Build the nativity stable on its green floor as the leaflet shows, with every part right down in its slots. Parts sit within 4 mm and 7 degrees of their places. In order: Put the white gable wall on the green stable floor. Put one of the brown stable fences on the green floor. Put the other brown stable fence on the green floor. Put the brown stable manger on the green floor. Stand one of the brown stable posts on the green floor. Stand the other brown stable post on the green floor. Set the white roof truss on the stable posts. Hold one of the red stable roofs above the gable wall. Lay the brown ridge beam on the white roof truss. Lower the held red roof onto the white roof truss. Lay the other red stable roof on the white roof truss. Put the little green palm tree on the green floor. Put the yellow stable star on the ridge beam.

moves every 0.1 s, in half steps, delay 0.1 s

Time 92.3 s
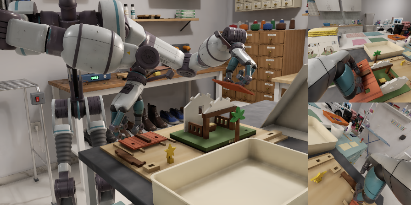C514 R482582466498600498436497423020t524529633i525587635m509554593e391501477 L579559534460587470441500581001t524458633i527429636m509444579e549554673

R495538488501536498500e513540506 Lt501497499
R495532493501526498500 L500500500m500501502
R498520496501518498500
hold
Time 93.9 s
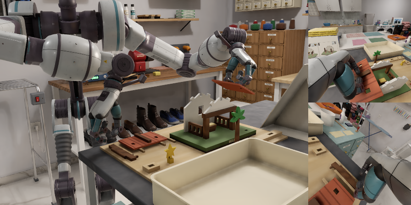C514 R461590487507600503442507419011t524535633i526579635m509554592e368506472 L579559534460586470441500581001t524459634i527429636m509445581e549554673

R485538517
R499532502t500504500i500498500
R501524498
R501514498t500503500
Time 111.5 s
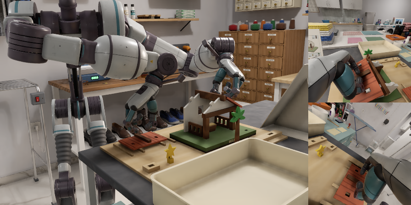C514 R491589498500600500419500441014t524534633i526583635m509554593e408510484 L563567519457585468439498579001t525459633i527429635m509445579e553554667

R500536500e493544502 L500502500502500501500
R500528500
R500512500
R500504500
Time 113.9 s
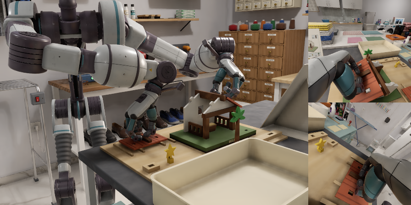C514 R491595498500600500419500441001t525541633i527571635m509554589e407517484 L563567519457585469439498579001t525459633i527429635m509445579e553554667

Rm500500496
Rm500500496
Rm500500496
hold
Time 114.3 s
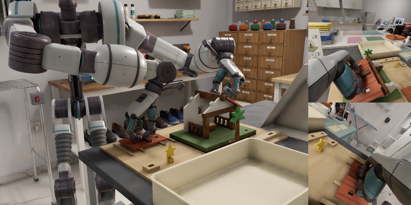C514 R491595498500600500419500441001t524541633i527571635m509554584e407517484 L563567519457585469439498579001t525459633i527429635m509445579e553554667

Rt501507497m500500496
hold
R501498498 Lt501496498i501504498
R501486498500496497500m500501498 L500502500t500499500i500501500
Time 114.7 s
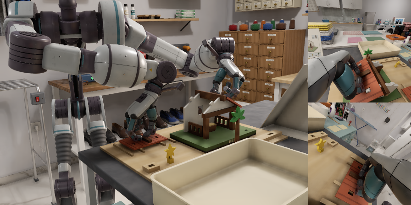C514 R491595498500600500419500441001t524541633i527571635m509554580e407517484 L563567519457585469439498579001t525459633i527429635m509445579e553554667

R503474500498490496500 L500500500t500501500i500499500
R509462502495478496500 L500500500
R517458505492470493500t501504499i501496498m500501499e491484495 L500500500t500501500i500498500
R526454504491464492500e490484494 Lt500501500
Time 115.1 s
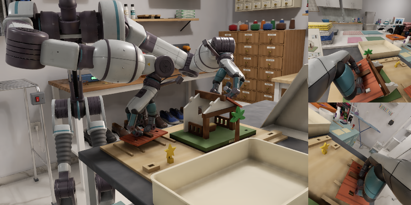C514 R493588498504600497427501431001t524541633i527571635m509556579e406512483 L563567519457585469439498579004t524460633i527427635m509445579e553553667

R529456504492462491500e485488492 L503496503t500505500i499495500
R533456502491460489500t500505498i500495497e484494491 L506486505t500508500i498490500m500501506
R533458502492460488500t501506497i501494497e481490491 L512476508m500502509
R534460503495460488500t501507497e480482490 L515472513500502497500t500503500i499494500m500501511
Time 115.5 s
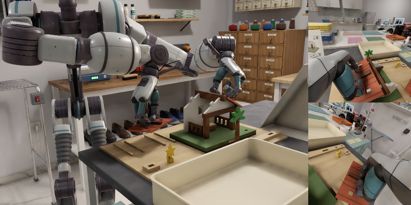C514 R499579499512599493449500414001t524541633i527571635m509556578e403511482 L564565520457585469439497579014t524467633i526419635m509446584e553553667

R536458502495460488500e477494490 L521470521499508492500
R537462503495460488500e474504490 L526478537502516483500t500499500m500499505
R538466502496460486500e471494488 L531484546503520479500
R540464500498462485500e474476488 L535488554501524474500
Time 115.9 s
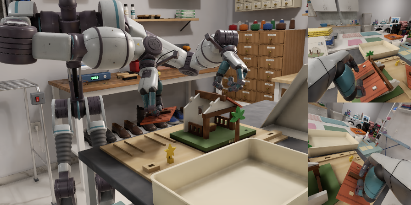C514 R507571499522597495474500403001t524542633i528571635m509556578e399509480 L570560527463589473446503584015t524467633i526417635m509446592e552552670

R541468502498460485500e474478488 L535496560503526473500
R543468503499460483500e472482489 L537500564501526472500
R544470501500460484500 L535502563498526472500
R547472501502460486500 L532506563497526473500
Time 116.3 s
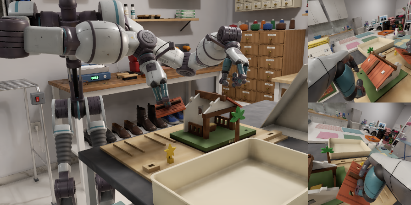C514 R516565499532595501501500400001t524542633i528571635m509556578e394505478 L577560540477595478463512592015t524467633i526417635m509445592e547554676

R548476500503460484500 L532508563497526473500
R548480500503460484500e473502492 L534512564495524472500
R550486501505460483500e474506493 L534518562494524473500
R552488501506460484500 L531522559493524475500
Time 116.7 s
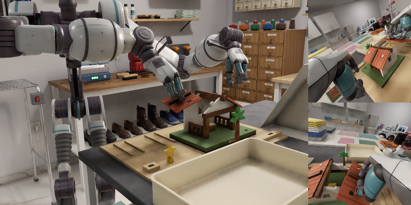C514 R526560500538592511529500404001t524542633i528571635m509556578e390504476 L585562553492597477482521596015t524467633i526417635m509445592e539559682

R552498501508462485500 L524526548494522479500
R551506502508462485500 L515526532495516485500
R544514504506466487500e494524500 L508522515498510490500
R531516504506474490500 L503512505498504496500
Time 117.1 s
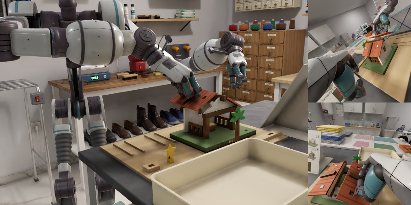C514 R536561501541588525553500415001t524542633i528571635m509556578e388508476 L589567560500596474497526596015t524467633i526417635m509445592e533564685

R517512502504484493500
R507508501
R502502501503498497500
hold
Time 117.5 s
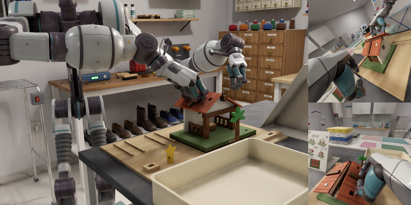C514 R539562502542586530559499419001t524542633i528571635m509556578e388510476 L589567560501596473497527596015t524467633i526417635m509445592e533564685

hold
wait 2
R501502498500502500500
R503504497498508499500
R503506497498512499500
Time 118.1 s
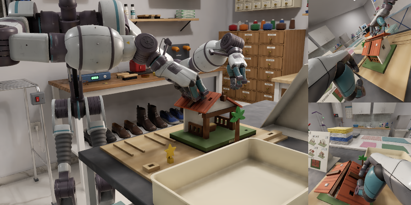C514 R539562502542586530558500419001t524542633i528571635m509556578e388511477 L589567560501596473497527596015t524467633i526417635m509445592e533564685

R504508498498512499500
R504508501498508499500t501505499
R506510502497504500500t502502500i500496498
R505510504i500497498m500499501
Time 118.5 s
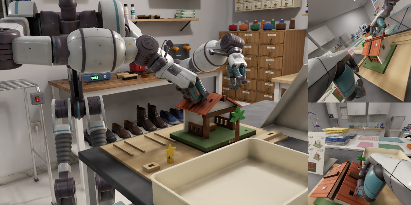C514 R540564501545586526552498415001t524541633i528571635m509556578e389514477 L589567560501596473497527596015t524467633i526417635m509445592e533564685

R505510504t501502499m500499502
R503510503
R503510503m500500502e506500502
R503508503
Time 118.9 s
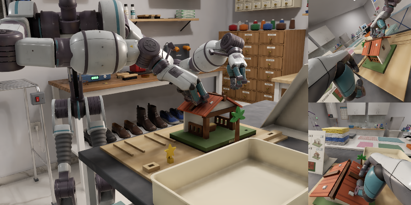C514 R541566502545586525552498415002t525541633i527571635m509555580e391514478 L589567560501596473497527596015t524467633i526417635m509445592e533564685

Rt500503499
Rt501504499i501496498
Rm500500499
Rt501505499i501495498m500500498
L501500498
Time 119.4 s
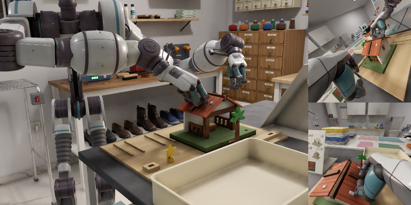C514 R541566502545586525552498415001t525541633i528571635m509555580e391514478 L589567560501596473497527596015t524467633i526417635m509445592e533564685

Rt500502499i500498499m500500501 L498492485503496500500
R503502500t500499500i500501500 L492484464503488500500
L483474434506480500500
R500502500t500498500i500501500 L476468412507472501500
R500500500i500501500 L471462394508468499500
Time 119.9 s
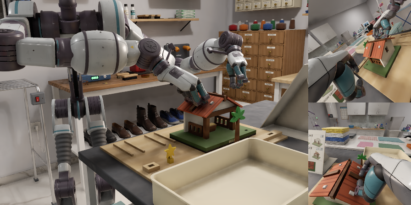C514 R541566502545586525552498415003t525541632i528572635m509555581e391514478 L587564551503597477488523596015t524467633i526417635m509445592e540559681

Rt500496500i499503500 L469462387507466501500
R495492496t500492501i499509500m500499503 L469468387507466501500
R490482494t500490501i499509500m500499507 L472472387507466501500
R485474492t500494501i499507500m500499509 L470476391507468501500
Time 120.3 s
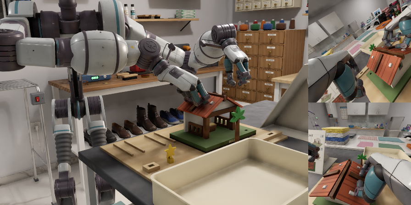C514 R540565502545586525552498415011t525535633i527578635m509555583e390513477 L581557529506598484466517592015t524467633i526417635m509445592e557546667

R484472491499498502500t499500500m500500507 L472480398506470502500e582380413
R481478491496494502500m500500505 L476486412504474501500
R480484493495492503500 L482490433504478501500
R476492494493490505500t500501500e481474491 L485494447502484501500e537400442
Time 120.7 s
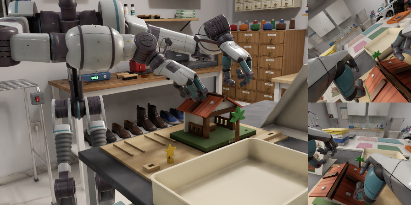C514 R537560500543587524554497416015t524533633i526583635m509554591e386510476 L575554510507599490448512584015t524467633i526417635m509445592e572521650

R476492494492490506500e481472491 L488496453502486501500e529392446
R476492494490490505500e480474493 L490496454502486501500e525364442
R474492493492488503500m500500501e476476494 L490494451502484501500e517338429
R467494492490486505500 L487500446503486503500e506344415
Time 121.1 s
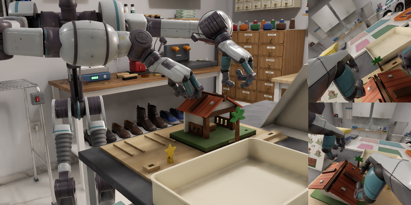C514 R532559499539590522560493420014t524533633i526583635m509554592e382504475 L573553501506599492439510579015t524467633i526417635m509445592e577494638

R461498490489486506500 L483504440503486503500e498370405
R460500491488486505500 L485504436503486503500e492398403
R454498489485482505500 L482508423500490503500e485406390
R440504490479476508500 L480518411500496500500e478418377
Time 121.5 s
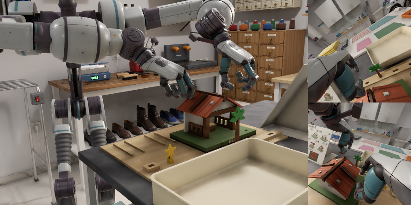C514 R524558497534592517567489427014t524534633i526583635m509554593e375500473 L570554489505600495431507572015t524467633i526417635m509445592e575471618

R430504486476474509500 L478524419
R428504485476472506500 L482528444
R428512488476472506500e430476495 L493522475
R431512490475472504500e430474497
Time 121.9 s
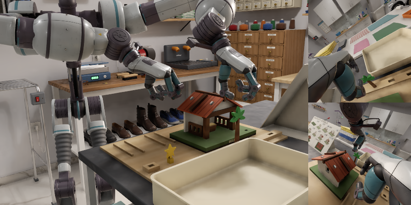C514 R510560493527596507580482443014t524534633i526583635m509554593e362494472 L566559474505600496431506572015t524467633i526417635m509445592e572463601

R434518493476474503500e436480500 L503500503
R437522493477474501500
R451528492483480501500
R470524495487486502500
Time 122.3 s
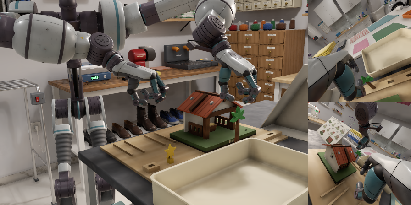C514 R497564491525597495589474463014t524534633i526583635m509554593e350492472 L566560475505600495431507572015t524467633i526417635m509445592e572464601

R489518498493492502500
R497506500497496500500
hold
hold
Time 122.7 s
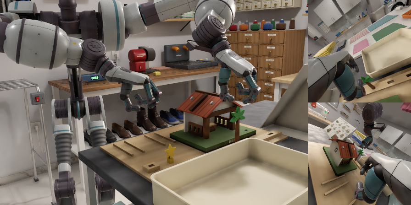C514 R495567491526596491591473468014t524534633i526583635m509554593e348493472 L566560474505600495431507572015t524467633i526417635m509445592e572463601

R500500500
L498506499
L501520498499500502500
L503534497t500498500i501503500
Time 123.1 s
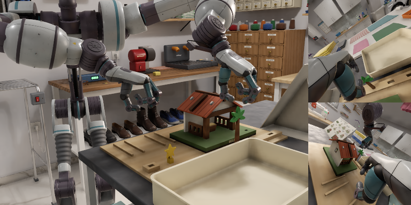C514 R495566491526596492591473468014t524534633i526583635m509554593e348493472 L566560474505600495431507572015t524467633i526417635m509445592e572464600

L503544497500502503500t500495500i501505500
L501542496
L503536497i500505500
L501524498i500505500
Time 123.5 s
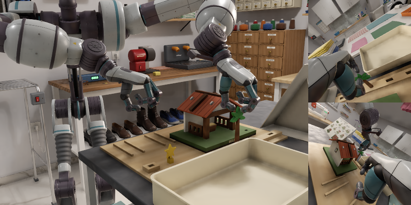C514 R495567491525596492591473468014t524534633i526583635m509554593e348493472 L566568473503600495432506573009t524463633i526421635m509445592e572466597

R500500500 Lt500499500i501505500
Lt500498500i501505500
Lt500497500i501505500
Lt500496500i500505500
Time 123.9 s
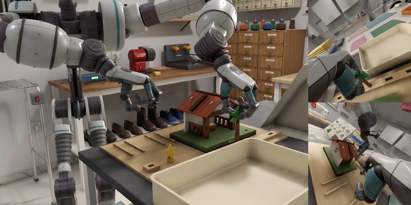C514 R495567491525596492591473468014t524534633i526583635m509554593e348493472 L567571473503600495432506573004t524461634i527427635m509445592e572467597

Lt500496500i500505500
Lt499496500i500505500
Lt500500499i500501499
Lt500497498i500502498m500500499
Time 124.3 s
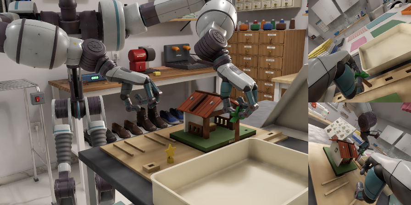C514 R495567491525596492591473468014t524534633i526583635m509554593e348493472 L567570473503600495432506573000t524458634i527432636m509445592e572467597

Lt501495497i501504497m500501496
Lt501493497i501506497
Lt501493497i501507497m500500496
L500492500m500500496
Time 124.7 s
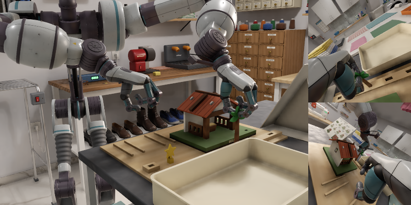C514 R495567491525596492591473468014t524534633i526583635m509554593e348493472 L567571473503600495432506573000t524457633i527432635m509446589e572467597

L500480500m500500496
L500468500m500500496
L500462503m500500496
L510462519
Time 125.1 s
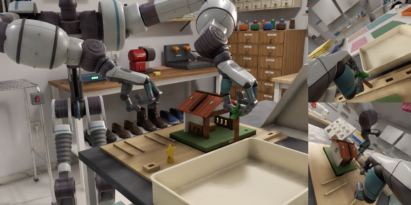C514 R495567491526596492591473468014t524534633i526583635m509554593e348493472 L567566473504600494432506573000t524457633i527432635m509446584e572465599

L521466543m500500496
L536476569
L545484585
L547492589500498500500m500498498
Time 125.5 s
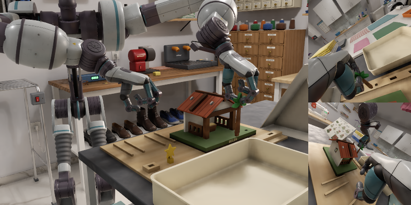C514 R495567490526596492591473468014t524534633i526583635m509554593e348493472 L571560483504600494431507573000t524457633i527432635m509446580e575472617

L544498586
L539506580
L537514573501500498500
L533522566e485646580
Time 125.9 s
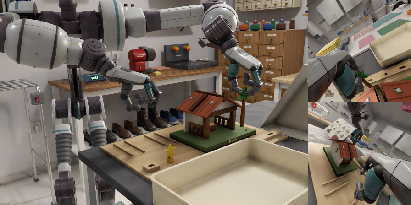C514 R495567491526596492591473468014t524534633i526583635m509554593e348493472 L580560500504600494431507572000t524457633i527432635m509444578e577498639

L526526549e482608556
L518524531e488554532
L506512511
hold
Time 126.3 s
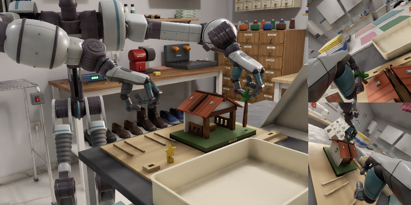C514 R495566491526596492591473468014t524534633i526583635m509554593e348493472 L585564509504600494431507572000t524457633i527432635m509444578e574513647

hold
hold
hold
L503504500498500499500
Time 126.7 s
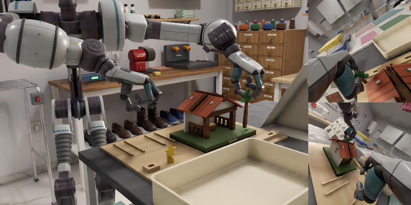C514 R495567491526596492591473468014t524534633i526583635m509554593e348493472 L585564509505600494431507572000t524457633i527432635m509444578e574513647

L503506497498502499500
L501510498498504499500
L501510498498504499500
L500512500
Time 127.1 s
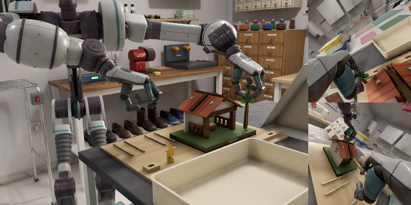C514 R495567491525596492591473468014t524534633i526583635m509554593e348493472 L585566509505600493432508573000t524457633i527432635m509444578e574514648

L500510500
L500510500
L500512500
L500512500
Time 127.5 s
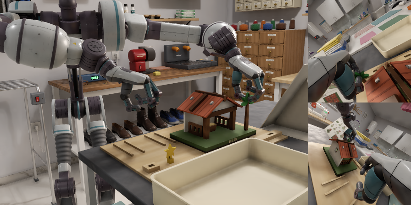C514 R495567491525596492591473468014t524534633i526583635m509554593e348493472 L585568509506600493433509573000t524457633i527432635m509444578e574514648

L500512500
hold
hold
hold
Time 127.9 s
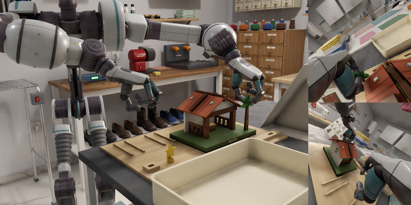C514 R495567491526596492591473468014t524534633i526583635m509554593e348493472 L585569509506600493433509573000t524457633i527432635m509444578e574514648

R505502488502506501500 Lt501494498
R513504477502514504500t500501500i500499500m500500499 Lt500497499i500503498
R523508459503524505500t500503499i500497499m500500497e535502499 L500502500t500501500i500499500
R531512447502530507500t500501500i500499500m499500500e547504498
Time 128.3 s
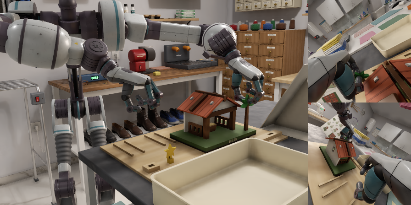C514 R497567486523597491588476460013t524534633i526582635m509554592e352494472 L585569509506600493433509573000t524457633i527432635m509444578e574514648

R534514437502536507500m500500501e557506499 Lt500501500i500499500
R534518437503538508500e561510500 L502500501t500501500i500499500
R534516434503538508500e560508502 L502486501t500502500i500498500
R533518436505538507500e565510504 L499472502t500507501i499493500m500501502
